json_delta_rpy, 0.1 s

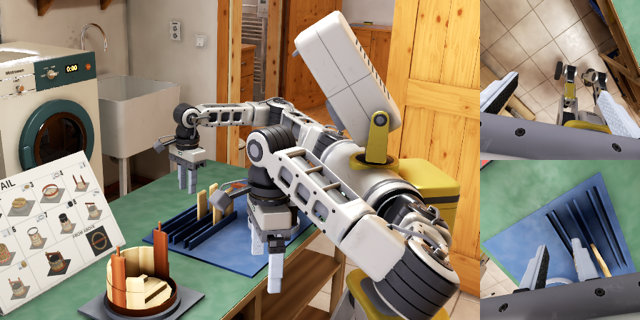R 391 -435 1010, 0 0 -100, 52 -85 0, 33. L 329 247 1151, 0 0 -100, 0 -100 0, 110. Base. Camera 537 1050 1638, -18 -92 -34, -98 19 2

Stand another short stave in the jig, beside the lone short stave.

{"right": {"position": {"x": -11.4, "y": -24.9, "z": -8.6}, "rotation": {"roll": -0.2, "pitch": -0.1, "yaw": 3.2}}}
